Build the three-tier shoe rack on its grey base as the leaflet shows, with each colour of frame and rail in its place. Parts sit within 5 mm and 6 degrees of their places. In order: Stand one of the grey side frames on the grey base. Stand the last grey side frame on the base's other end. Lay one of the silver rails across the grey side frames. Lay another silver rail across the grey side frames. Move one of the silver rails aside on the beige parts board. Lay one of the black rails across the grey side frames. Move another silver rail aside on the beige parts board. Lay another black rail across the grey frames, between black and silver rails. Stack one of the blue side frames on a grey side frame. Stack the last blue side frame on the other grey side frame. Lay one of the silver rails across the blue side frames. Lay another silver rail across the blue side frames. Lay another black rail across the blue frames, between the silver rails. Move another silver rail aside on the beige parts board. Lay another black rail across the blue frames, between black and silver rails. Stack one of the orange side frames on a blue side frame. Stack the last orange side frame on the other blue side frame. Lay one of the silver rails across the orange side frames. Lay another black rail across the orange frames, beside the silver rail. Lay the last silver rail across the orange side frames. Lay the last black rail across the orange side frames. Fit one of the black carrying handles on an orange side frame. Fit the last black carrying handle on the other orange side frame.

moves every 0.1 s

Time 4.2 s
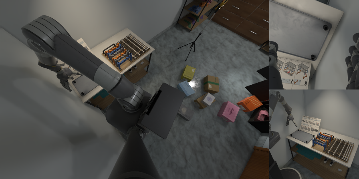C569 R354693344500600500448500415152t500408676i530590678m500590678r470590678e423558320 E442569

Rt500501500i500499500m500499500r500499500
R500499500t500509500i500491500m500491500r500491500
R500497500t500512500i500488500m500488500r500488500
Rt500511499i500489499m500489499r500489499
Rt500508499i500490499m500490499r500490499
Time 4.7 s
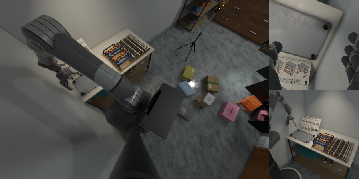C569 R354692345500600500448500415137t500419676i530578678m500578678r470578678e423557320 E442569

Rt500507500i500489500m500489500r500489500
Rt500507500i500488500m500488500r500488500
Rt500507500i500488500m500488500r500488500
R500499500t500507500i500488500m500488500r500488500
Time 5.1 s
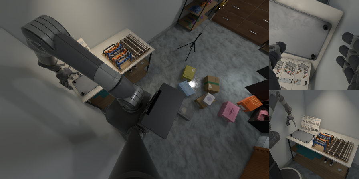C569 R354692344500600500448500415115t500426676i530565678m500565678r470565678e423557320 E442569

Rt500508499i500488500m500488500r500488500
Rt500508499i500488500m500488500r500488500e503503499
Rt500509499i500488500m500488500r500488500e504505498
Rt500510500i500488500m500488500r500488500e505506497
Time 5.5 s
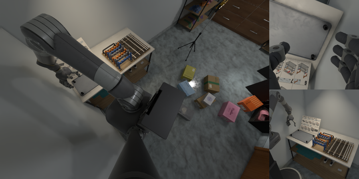C569 R354690344500600500448500415096t500434676i530553678m500553678r470553678e424557319 E442569

R500498500t500511500i500488500m500488500r500488500e506506497
Rt500511500i500488500m500488500r500488500e506508497
Rt500511500i500488500m500488500r500488500e507509497
Rt500512500i500488500m500488500r500488500e507510497
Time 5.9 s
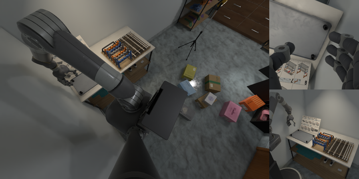C569 R354682344500600500448500415067t500447676i530537678m500537678r470537678e427552318 E442569

Rt500512500i500488500m500488500r500488500e507511497
Rt500512500i500488500m500488500r500488500e507511496
Rt500512500i500495500m500495500r500495500e507512496
Rt500512500i500495500m500495500r500495500e507513496
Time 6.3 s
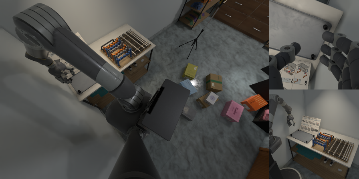C569 R354674344500600500448500415041t500460676i530524678m500524678r470524678e430548316 E442569

Rt500512500i500497500m500497500r500497500e507513496
R500500500t500512500e506512497
Rt500501500i500499500m500499500r500499500e505510498
R500501500t500505498i500496499m500496499r500496499e503509498
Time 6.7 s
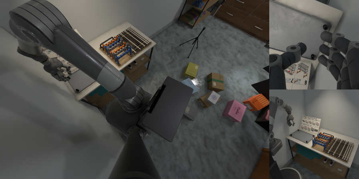C569 R354665344500600500448500415027t500471676i530522678m500522678r470522678e433545315 E442569

Rt500503500i500499500m500499500r500499500e502507498
Rt500505500
Re501503500
Rt500501500
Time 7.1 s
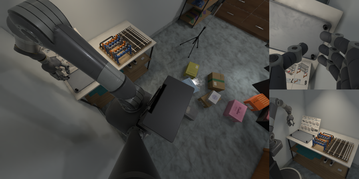C569 R354662344500600500448500415022t500475676i530520678m500520678r470520678e434544314 E442569

Rt500507498i500496499m500496499r500496499
Rt500502500i500501500m500501500r500501500
Rt500503499i500499499m500499499r500499499
Rt500499501i500502500m500502500r500502500
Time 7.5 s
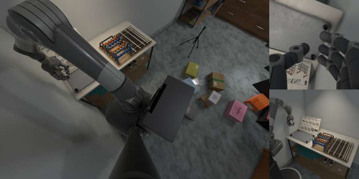C569 R354662344500600500448500415018t500478675i530519677m500519677r470519677e434544314 E442569

E507494
E529473
E559446
E583424
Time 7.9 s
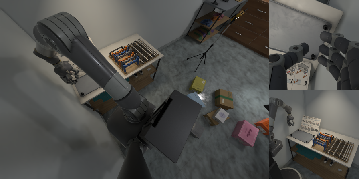C561 R372664363500600500435500424020t500477676i530520677m500520677r470520677e447546321 E451561

E588419
E571435
hold
hold
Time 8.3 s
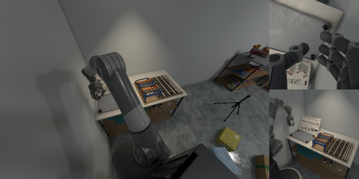C546 R414669390500600500416500445020t500477676i530520677m500520677r470520677e474551328 E467546

hold
hold
hold
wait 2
R511501503499504500500
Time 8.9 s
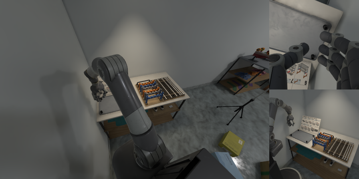C545 R416670390500600500416500446020t500477676i530520677m500520677r470520677e475551329 E468545

R523502507499509500500
R534503512498514500500
R540503514497517499500
R544503514497518499500
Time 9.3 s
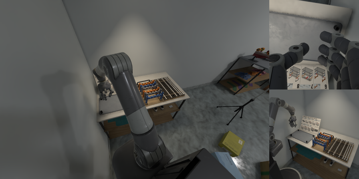C546 R432671396501600496406499467020t500477676i530520677m500520677r470520677e480550330 E468545

R544503514498518500500
R545503514498518500500
R545504515497518500500
R545504515497518500500
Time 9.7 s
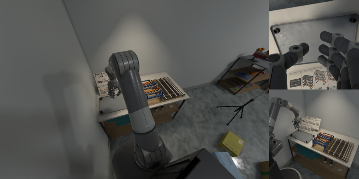C545 R451673402499600493400498494020t500477676i530520677m500520677r470520677e487549333 E468545

R545504514497518500500
R545504514497518501500
R545504515497518501500
R545503515498518501500
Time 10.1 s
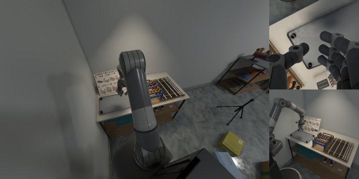C545 R469674408496599490402498519020t500477676i530520677m500520677r470520677e495550337 E468545

R545503514498518501500
R545503514498519501500
R545504514498519502500
R546504514498518502500
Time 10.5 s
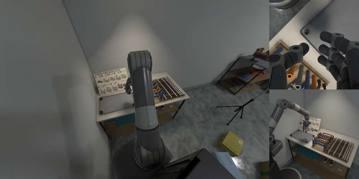C545 R491676415489599488413496549020t500477676i530520677m500520677r470520677e503552341 E468545

R545503514498518502500
R545503514498518502500e515508510
R545504514499518502500
R545504514499518502500
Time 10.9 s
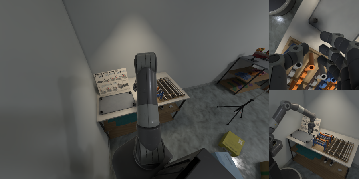C545 R511677421483598490430495571020t500477676i530520677m500520677r470520677e511555346 E468545

R546503514499518502500
R546503514499518502500
R545504513499518502500
R544504513500518503500
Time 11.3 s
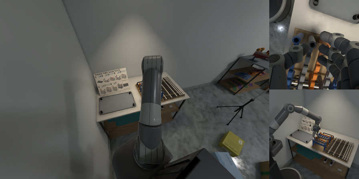C545 R531679427477597493452495588020t500477676i530520677m500520677r470520677e520561350 E468545

R542503513500517503500
R534502510500514502500
R524502507500510501500
R512501503
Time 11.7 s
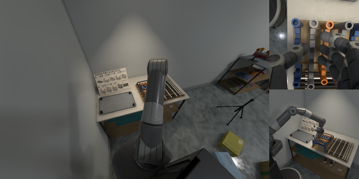C545 R544680432473596497470495595020t500477676i530520677m500520677r470520677e528566354 E468545

R503500501501501500500
R500500500
hold
R501501500500500499500
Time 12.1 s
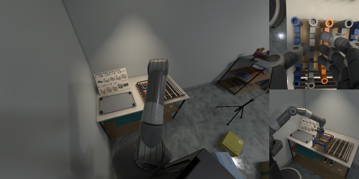C545 R544680432474596498470494595020t500477676i530520677m500520677r470520677e529566353 E468545

R504505501501500496500
R508511503503500492500
R513516504504501488500
R516520504504501486500
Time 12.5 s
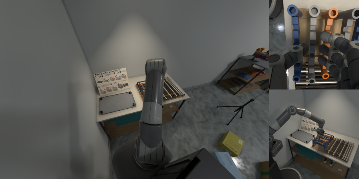C545 R549686433487599502470494595020t500477676i530520677m500520677r470520677e525566354 E468545

R513521504504500487500
R510522503503500490500
R505522502
R502521500501500498500t500504500i500497500m500497500r500497500
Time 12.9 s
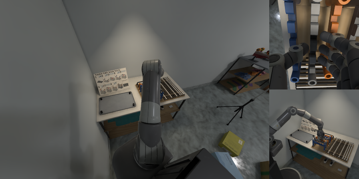C545 R553694435497600505469494595020t500477676i530520677m500520677r470520677e521569357 E468545

R500514499t500505500
R500506499i500496500m500496500r500496500
R500501500t500505500i500496500m500496500r500496500
Rt500499500
Rt500503499i500500499m500499500r500499500
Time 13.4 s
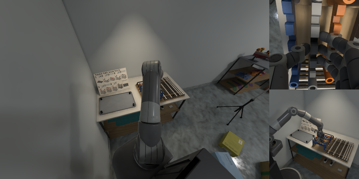C545 R553698435498600506469494595013t500480676i530517678m500517678r470517678e521571358 E468545

Rt500509497i500498499m500498499r500498499
R500499500t500515494i500496498m500496498r500496498
R500489500i500494498m500494498r500494498
R499477500t500514495i500493498m500492498r500492498
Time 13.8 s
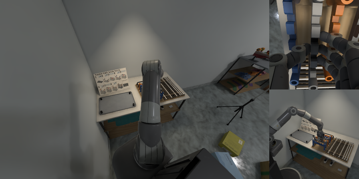C546 R553695434498600506469494595011t500483675i530517677m500517678r470517678e521570357 E468545

R497467499t500513495
R493462497500499500500m500492497r500492497
R485458493500496500500
R477457489499493500500
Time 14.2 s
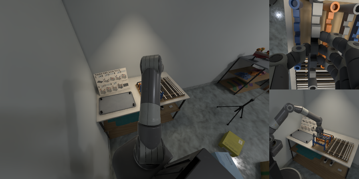C546 R548678432498600506465493594011t500483675i530517678m500517678r470516678e518560350 E468545

R471460486499488500500
R469466485499484500500
R470472486499482500500e489480478
R471475487499481500500e490483480
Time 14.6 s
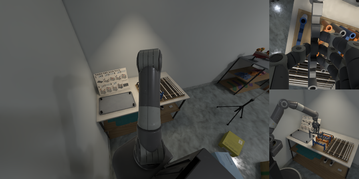C545 R535663426497600506444494582011t500483675i530517678m500517678r470516678e514549339 E468545

R472477487499481500500
R473479487499482500500
R473484487499482500500
R473489488499481500500
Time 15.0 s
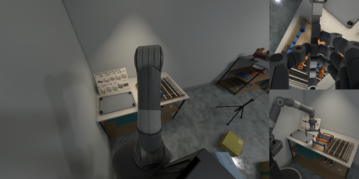C545 R523655420496600504423494563011t500483675i530517678m500517678r470516678e511543331 E468545

R473495488499481501500
R474500488500482501500
R474506487500482500500
R473509488499482500500
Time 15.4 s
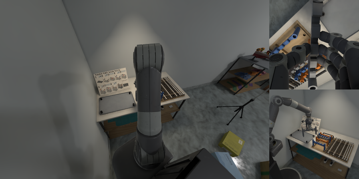C545 R513656415495600503410494542011t500483675i530517678m500517678r470516678e510540326 E468545

R473514488499482500500
R474518488500482500500
R474521487500482500500
R473524486500482500500
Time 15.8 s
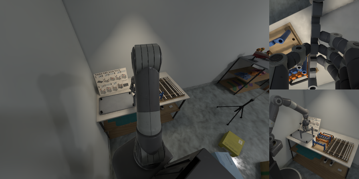C545 R501663410495600501401494515011t500483675i530517678m500517678r470516678e508540327 E468545

R473528487500482501500
R473529488500482501500
R474531487500482500500
R475531488500483500500
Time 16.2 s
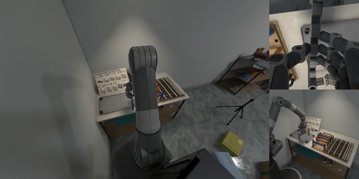C545 R488678403494600499401494484011t500483675i530517678m500517678r470516678e505543331 E468545

R480526490500487500500
R486519493500491500500
R493510496500495501500
hold
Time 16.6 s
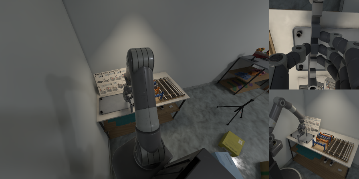C546 R483686401494600498404494472011t500483675i530517678m500517678r470516678e503546335 E468545

R501499500
hold
R500500502
R501501511
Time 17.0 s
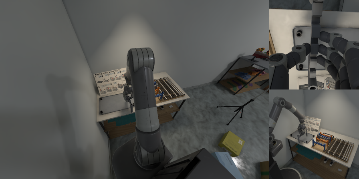C545 R483685402494600498404494473011t500483675i530517678m500517678r470516678e503546335 E468545

R503501522
R505502534500499500500
R506503543
R506504546
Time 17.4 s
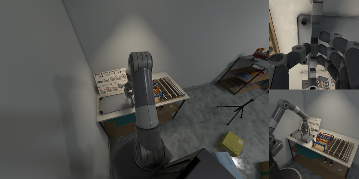C545 R485687417494600497404493472011t500483675i530517678m500517678r470516678e504553343 E468545

R506504545501500501500
R505504539
R505505530
R502509518
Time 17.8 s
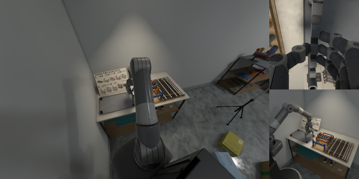C546 R487689432493600498404493472011t500483675i530517678m500517678r470516678e505564353 E468545

R500512508
R500513502e496508505
R500513501
R500514500
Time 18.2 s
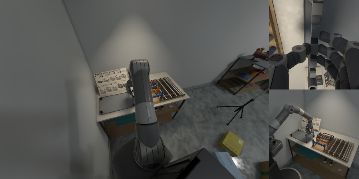C545 R487695434493600498404493472011t500483675i530517678m500517678r470516678e504569356 E468545

R500512500
R500507499
hold
R500501500
hold
Rt500509496i500494498m500494498r500495498
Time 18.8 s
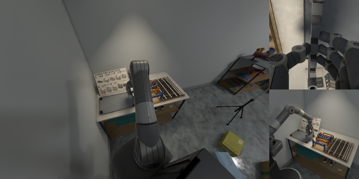C545 R487697434493600498404493472011t500482676i530517678m500517678r470517678e504570357 E468545

Rt500503499i500498499m500498499r500498499
Rt500499500i500501500m500501500r500501500
Rt500498500i500502500m500502500r500502500
Rt500497500i500504500m500503500r500503500
Rt500497500m500503500r500503500
Ri500502500
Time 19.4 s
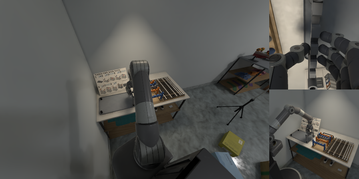C545 R487698434493600498404493472019t500478676i530521678m500520678r470520678e504570357 E468545

Rt500498500
R500498500t500498500
R500488500
R500478500r500501500
R500473499500503500500
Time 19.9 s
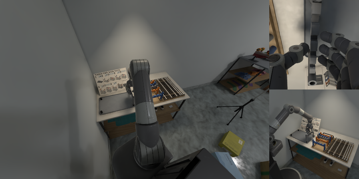C546 R487694434493600499404493472021t500477676i530521678m500521678r470521678e504568355 E468545

R500473500500506500500t500501500i500501500
R501471501499511500500t500501500i500500501r500499500
R504468501499516500500r500499500
R506469502500518500500
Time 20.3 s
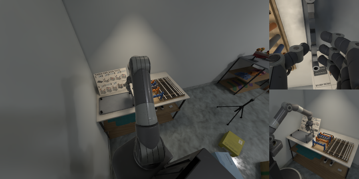C546 R488680435493600500401493488020t500477676i530521678m500521678r470521678e504561350 E468545

R507472502500518500500
R510476504499519500500t500499500
R513479506499519500500
R517483507500518499500
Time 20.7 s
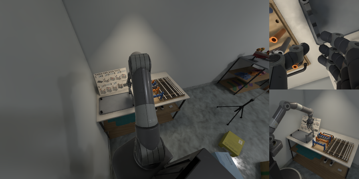C545 R492669436493600501402493517021t500477676i530521679m500521678r470521678e503557346 E468545

R519488507500518499500
R521493508500519500500
R524497510500519500500
R528503511500518500500
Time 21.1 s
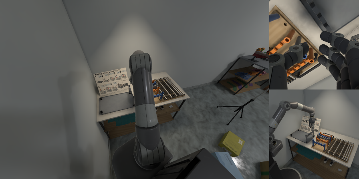C545 R501665440494600503410493544021t500477676i530521679m500521678r470521678e504557347 E468545

R531508512500518500500
R534512513500518500500
R537514515500518500500
R537516515500519500500
